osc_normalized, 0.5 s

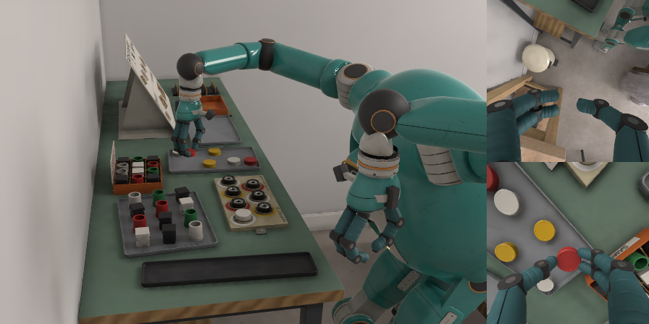R 527 -324 60, 3 2 -100, 68 73 3, 29, tips 0 -24 144, 12 22 146, -12 23 146. L 322 427 169, 0 0 -100, -93 -36 0, 22, tips 0 20 129, 12 -19 131, -12 -19 131. Base. Camera 665 1119 651, -18 -90 -40, -98 19 2

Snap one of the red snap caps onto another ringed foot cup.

[-0.241, 0.675, 0.025, 0.066, -0.053, -0.233, 0.77, 0.000, 0.000, 0.000, 0.000, 0.000, 0.000, 0.000, 0.000, 0.000, 0.000, 0.000, 0.000, 0.000, 0.000, 0.000, 0.64, 0.000, 0.000, 0.000, 0.000, 0.000, 0.000, 0.000, 0.000, 0.000, 0.000, 0.000, 0.000]
